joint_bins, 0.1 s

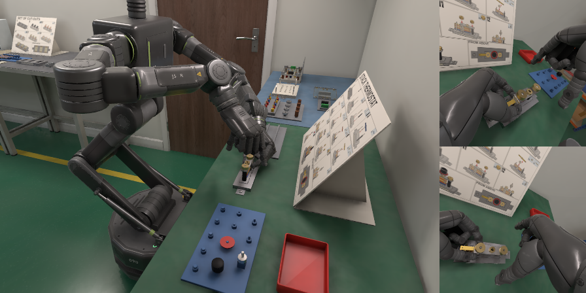R joints 95 64 -95 113 53 -77 78, 509 -324 97, 0 0 -100, 92 -39 0, 72, tips 15 -12 123, 15 105 124, 6 44 75, -10 40 66, -21 39 60. L joints 67 -1 -83 60 92 -17 41, 513 -266 34, -32 -82 -47, -93 36 0, 6, tips 16 -32 125, 16 -61 125, 7 -44 65, -10 -43 57, -21 -41 52. Torso joints 254. Base. Camera 628 -962 491, -25 83 -50, 95 30 1

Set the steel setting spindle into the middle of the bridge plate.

128 129 128 127 129 130 125 142 128 132 128 128 123 128 128 128 128 128 128 128 128 128 128 128 128 128 128 128 128 128 0 128 128 128 128 128 128 128 128 128 128 128 128 128 128 128 128 128 128 128
